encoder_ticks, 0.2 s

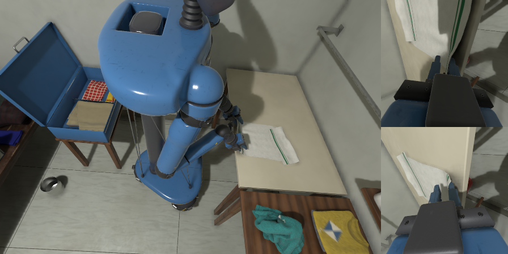R joints -35 -25 137 -20 -72 117, 389 -88 312, 69 9 -72, -71 -9 -69, 22. L joints -36 -26 137 -22 -72 -61, 386 91 312, 70 -7 -72, -71 7 -70, 22. Torso joints 570. Base. Camera 34 -632 1215, 5 58 -81, 99 6 10
1653,1762,3603,1825,1228,3378,22,1640,1756,3605,1802,1225,1357,22,570,0,0,2048

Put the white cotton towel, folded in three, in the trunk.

1642,1755,3613,1819,1223,3387,22,1626,1748,3615,1793,1219,1369,22,570,0,0,2048
